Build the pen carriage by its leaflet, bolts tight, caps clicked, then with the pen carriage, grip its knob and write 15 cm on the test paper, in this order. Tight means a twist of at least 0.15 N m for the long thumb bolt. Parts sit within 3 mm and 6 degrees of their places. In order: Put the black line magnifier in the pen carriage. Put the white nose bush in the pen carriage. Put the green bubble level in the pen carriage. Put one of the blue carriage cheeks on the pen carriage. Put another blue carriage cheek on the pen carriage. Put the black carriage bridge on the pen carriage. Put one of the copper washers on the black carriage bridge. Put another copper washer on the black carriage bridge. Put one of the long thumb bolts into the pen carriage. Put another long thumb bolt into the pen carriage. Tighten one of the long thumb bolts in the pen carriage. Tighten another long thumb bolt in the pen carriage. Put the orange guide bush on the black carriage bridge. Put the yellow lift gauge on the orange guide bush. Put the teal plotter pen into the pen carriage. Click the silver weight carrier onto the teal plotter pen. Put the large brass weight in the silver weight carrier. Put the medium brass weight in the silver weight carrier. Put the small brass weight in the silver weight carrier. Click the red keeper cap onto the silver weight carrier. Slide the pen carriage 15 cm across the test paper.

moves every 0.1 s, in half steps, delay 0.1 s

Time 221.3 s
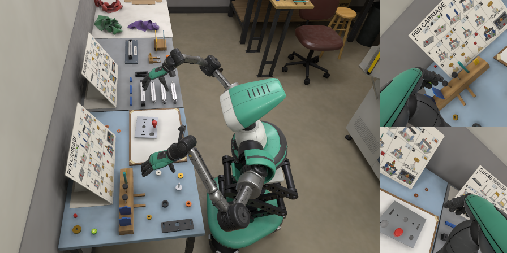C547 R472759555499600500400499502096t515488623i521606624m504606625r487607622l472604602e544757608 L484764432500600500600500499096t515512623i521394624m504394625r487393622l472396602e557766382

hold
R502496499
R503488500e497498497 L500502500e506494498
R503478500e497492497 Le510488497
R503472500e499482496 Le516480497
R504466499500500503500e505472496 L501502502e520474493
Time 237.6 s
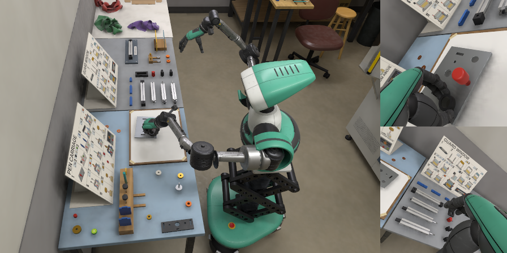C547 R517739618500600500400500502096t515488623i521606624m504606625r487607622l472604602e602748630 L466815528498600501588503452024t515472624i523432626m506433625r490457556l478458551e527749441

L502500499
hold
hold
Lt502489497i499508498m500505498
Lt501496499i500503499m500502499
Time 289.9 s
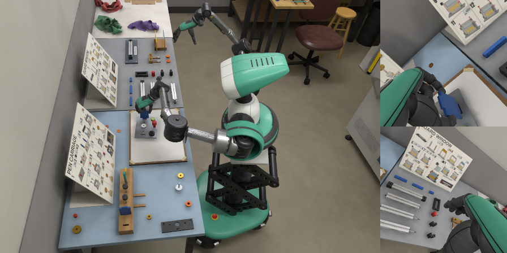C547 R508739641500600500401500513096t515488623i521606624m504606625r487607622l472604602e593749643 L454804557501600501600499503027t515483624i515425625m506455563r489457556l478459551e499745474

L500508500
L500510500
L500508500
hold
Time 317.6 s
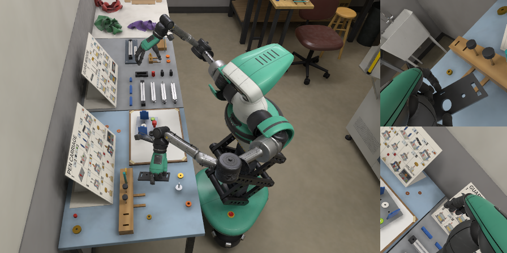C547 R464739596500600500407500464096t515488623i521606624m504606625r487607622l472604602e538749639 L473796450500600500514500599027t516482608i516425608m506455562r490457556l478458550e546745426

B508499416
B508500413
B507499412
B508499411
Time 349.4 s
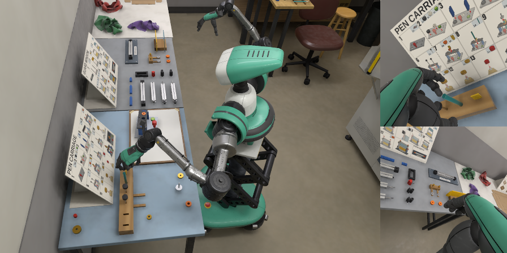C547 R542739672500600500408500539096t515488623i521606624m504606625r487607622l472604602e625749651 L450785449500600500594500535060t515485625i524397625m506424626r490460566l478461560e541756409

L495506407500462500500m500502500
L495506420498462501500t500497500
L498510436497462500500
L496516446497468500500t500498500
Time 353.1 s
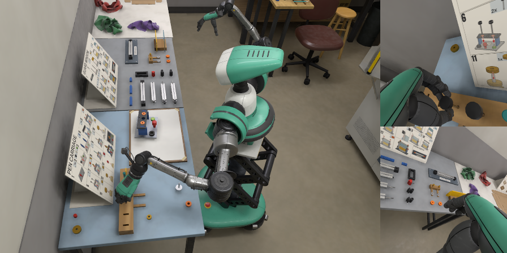C547 R542739672500600500408500539096t515488623i521606624m504606625r487607622l472604602e625749651 L447801421500600500566500575018t515470624i524438626m506437625r491460561l480461555e544756409

L500496500t502486496l500500498
L500482500t502485496r499499498l500499498
L500466500i498508497
L500452500t502485495r500499499e497508500
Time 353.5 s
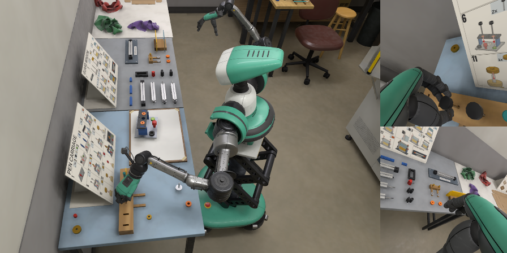C547 R542739672500600500408500539096t515488623i521606624m504606625r487607622l472604602e625749651 L447800421500600500566500576017t515470624i524438626m506438625r491460558l479460553e544755409

L500444500i498509497r500499499l500499499
L500432500500508500500
L501424507499518498500t501484495m500507497r500499499
L506426529500526500500r500499499l500499499
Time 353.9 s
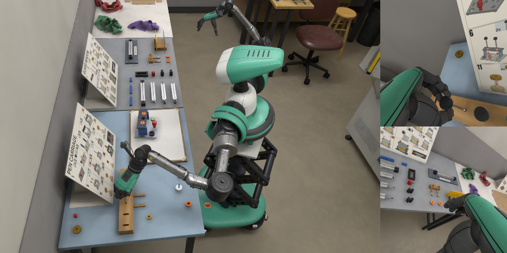C547 R542739672500600500408500539096t515488623i521606624m504606625r487607622l472604602e625749651 L447789421500600500567500574017t515470624i524438626m506438625r490459557l479459551e543756409

L514438556500528500500i498510497
L521456584500532500500t502484495r499499499
L526468601500534500500e488504502
L528476610500536500500
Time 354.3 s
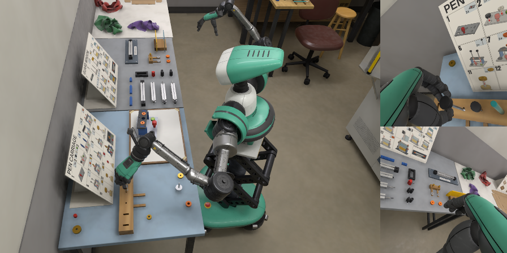C547 R542739672500600500408500539096t515488623i521606624m504606625r487607622l472604602e625749651 L450776433500600500582500557017t515469624i524438626m506438625r490458556l478458551e542756409

L529478612502534499500
L529480614502534499500
L529482614502534499500
L525484616502534499500
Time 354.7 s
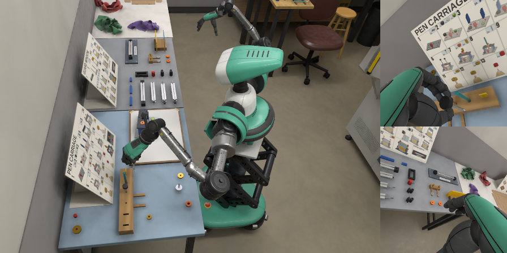C547 R542739672500600500408500539096t515488623i521606624m504606625r487607622l472604602e624749651 L456772456499600500593501536017t515469624i524438626m506438625r490458556l478458550e536754410

L520484617502534499500
L516486618502536499500
L513488617503536500500
L509492618503534500500
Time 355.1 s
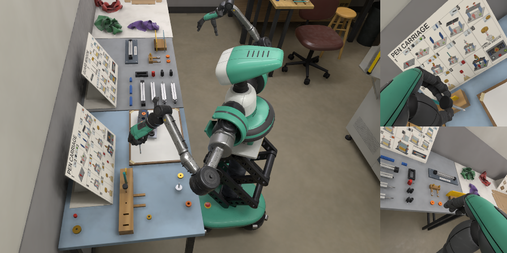C547 R542739672500600500408500539096t515488623i521606624m504606625r487607622l472604602e624749651 L460769479500600500599500513017t515469624i524438626m506438625r490458556l478458550e524750414

L505494617502534499500
Re500500500 L500498618500534500500e426472549
L496500619501534502500
L492500617501534502500
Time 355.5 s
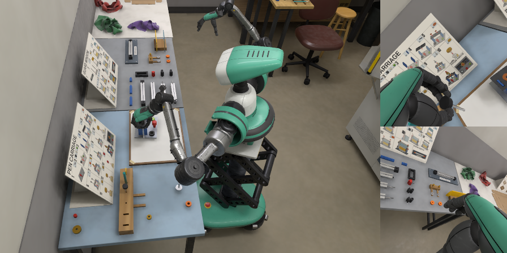C547 R542739672500600500408500539096t515488623i521606624m504606625r487607622l472604602e624749651 L460768500500600500600500492017t515469624i524438626m506438625r490458556l478458550e512747421

L489504617502534499500
L486506617503534500500
L485506615503534500500e446484572
L485508609501534502500e453486571
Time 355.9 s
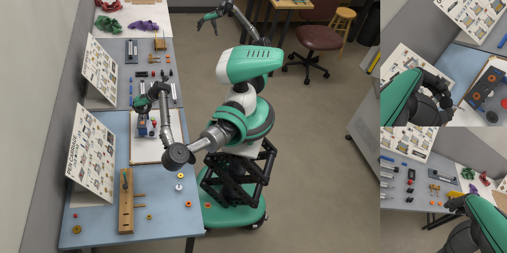C547 R542739672500600500408500539096t515488623i521606624m504606625r487607622l472604602e625749651 L457769527500600500594500466017t515469624i524438626m506438625r490458556l478458550e496742439

L486508601501534502500e460492568
L489516586501530502500e468504556
L490522569504524502500e478506542
L492530541504518502500
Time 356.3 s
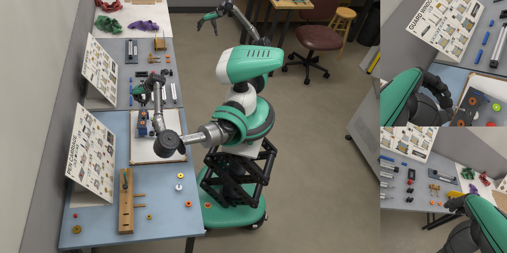C547 R542739672500600500408500539096t515488623i521606624m504606625r487607622l472604602e625749651 L455771544501600500585499448017t515469624i524438626m506438625r490458556l478458550e490741449

L494530518503512500500
L497520503
hold
L500500500501500502500
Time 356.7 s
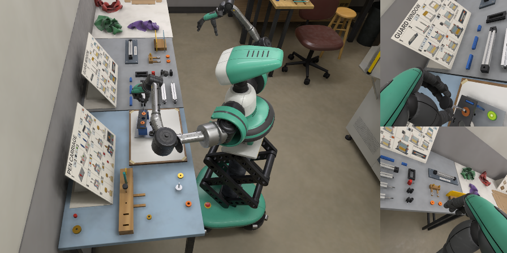C547 R542739672500600500408500539096t515488623i521606624m504606625r487607622l472604602e624749651 L454776550501600501580500440017t515469624i524438626m506438625r490458556l478458550e488743452

hold
hold
L502504496
L503508495
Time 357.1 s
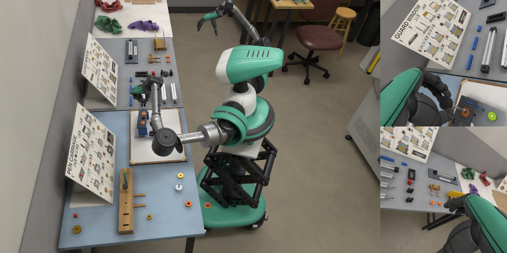C547 R542739672500600500408500539096t515488623i521606624m504606625r487607622l472604602e624749651 L454776550500600501580501440017t515469624i524438626m506438625r490458556l478458550e488743451

L502510496
L499506498
L497506500
L498506501
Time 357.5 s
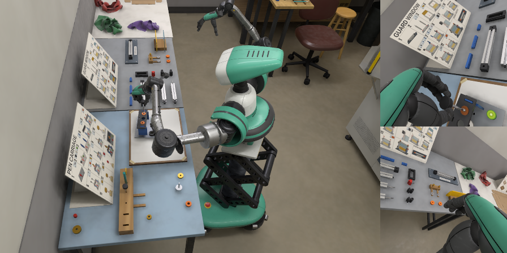C547 R542739672500600500408500539096t515488623i521606624m504606625r487607622l472604602e624749651 L454778550500600501580501440017t515469624i524438626m506438625r490458556l478458550e488744451

L500506500
L500506500
hold
hold
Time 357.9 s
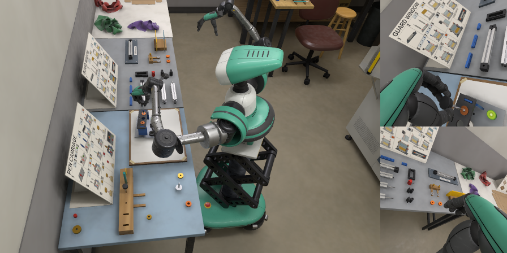C547 R542739672500600500408500539096t515488623i521606624m504606625r487607622l472604602e624749651 L454779550500600501580501440017t515469624i524438626m506438625r490458556l478458550e488744451

hold
L503512500498500501500
L506526500498500504500
L506542500
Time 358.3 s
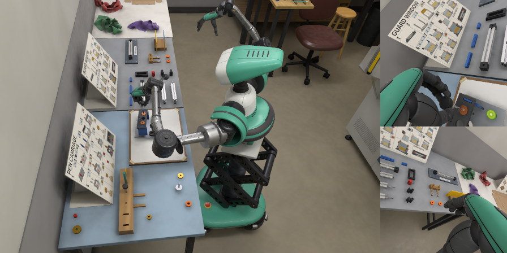C547 R542739672500600500408500539096t515488623i521606624m504606625r487607622l472604602e624749651 L454782550499600500580501440017t515469624i524438626m506438625r490458556l478458550e488745451

L503550500
L500554500
L500552500
L502540499e502508496
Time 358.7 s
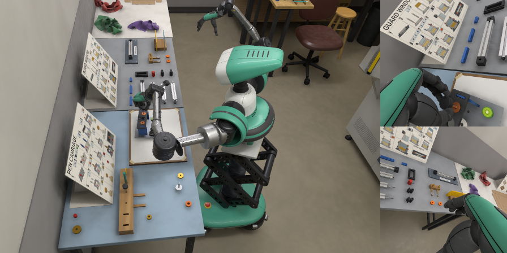C547 R542739672500600500408500539096t515488623i521606624m504606625r487607622l472604602e624749651 L454792550498600500580501440017t515469624i524438626m506438625r490458556l478458550e488749450

L502526499
L502514499
L502512499
L500506500t501484495r500499500
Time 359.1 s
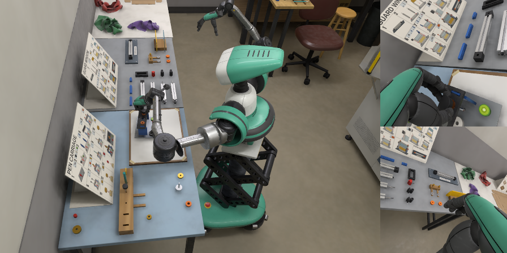C547 R542739672500600500408500539096t515488623i521606624m504606625r487607622l472604602e625749651 L454796550498600500580502440017t515469624i524438626m506438625r490458556l478458550e488750450

hold
hold
L500498500
L500492500
L500492500496500498500
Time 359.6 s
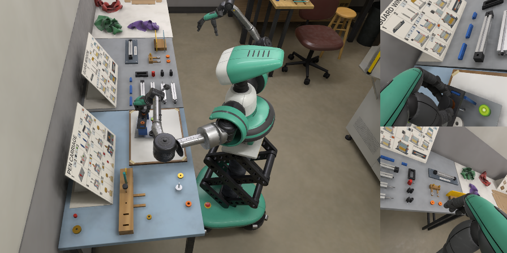C547 R542739672500600500408500539096t515488623i521606624m504606625r487607622l472604602e625749651 L454796550498600500580502440017t515469624i524438626m506438625r490457556l478458550e488750450

L498494501495500497500
L500500503
L500504500497500500500
L500508500
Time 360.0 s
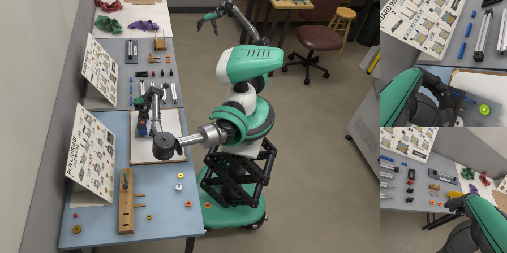C547 R542739672500600500408500539096t515488623i521606624m504606625r487607622l472604602e625749651 L454796550500600498580499440017t515469624i524438626m506438625r490457556l478458550e487749452

L500508500
L500506500
hold
hold
L499498498
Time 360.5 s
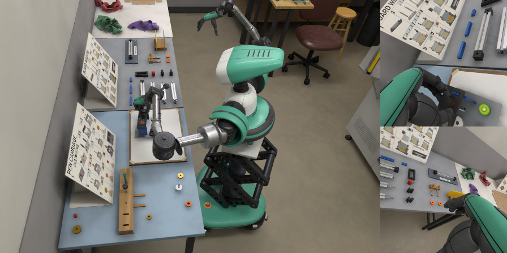C547 R542739672500600500408500539096t515488623i521606624m504606625r487607622l472604602e625749651 L454796550499600497580499440017t515469624i524438626m506438625r490457556l478458550e487750452

L500492497
L500492497504500499500
L502494499508500501500
L502500499
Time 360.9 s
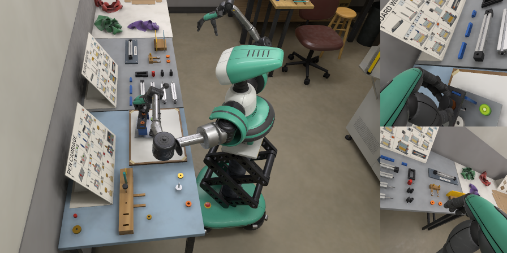C547 R542739672500600500408500539096t515488623i521606624m504606625r487607622l472604602e625749651 L454795550500600500580500440017t515469624i524438626m506438625r490457556l478458550e488750451

L500504497
L502506499
L500506500
L500506500
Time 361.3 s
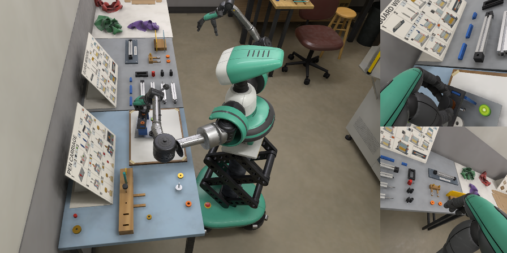C547 R542739672500600500408500539096t515488623i521606624m504606625r487607622l472604602e625749651 L454796550499600501580501440017t515469624i524438626m506438625r490457556l478458550e488750450

L500506500
Li498512496
hold
L502502499
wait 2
L502500499
